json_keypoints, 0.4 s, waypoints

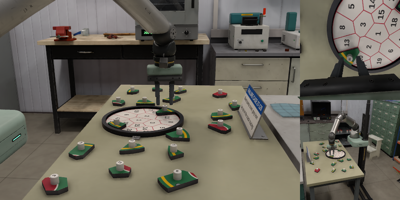R 493 431 49, 0 0 -100, -99 -15 0, 32. Base. Camera 585 -591 354, -13 95 -28, 99 13 -2
{"arm": {"points": [492.7, 431.2, 169.5, 518.3, 435.2, 49.5, 466.9, 427.3, 49.5]}, "base": [0.0, 0.0, 0.000]}

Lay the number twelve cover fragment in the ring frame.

{"arm": {"points": [482.5, 379.8, 200.7, 508.7, 381.5, 80.7, 456.8, 378.6, 80.7]}}
